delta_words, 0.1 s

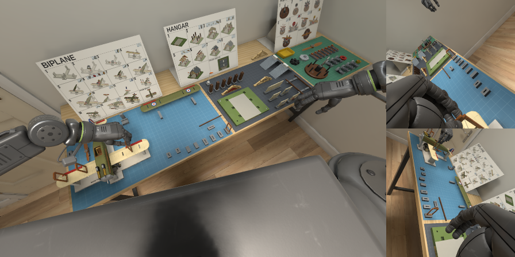R 384 379 276, 0 100 0, -95 0 30, 50, tips 13 8 104, 20 70 105, 5 70 105, -8 34 55, -18 33 50. L -244 468 192, 8 100 4, -91 9 -40, 0, tips 13 -32 103, 20 -45 105, 6 -44 105, -8 -35 47, -18 -35 43. Base. Head -12 62. Camera 1424, 0 88 47, 100 0 0

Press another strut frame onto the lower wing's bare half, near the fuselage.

R right 0 tipaway 0 open 1t500500500i500500500m500500500r500500499l500500500 L left 44 down 6 near 12 tipaway 0t501492497i499504498m499504498r500501501l500500500 B500500500
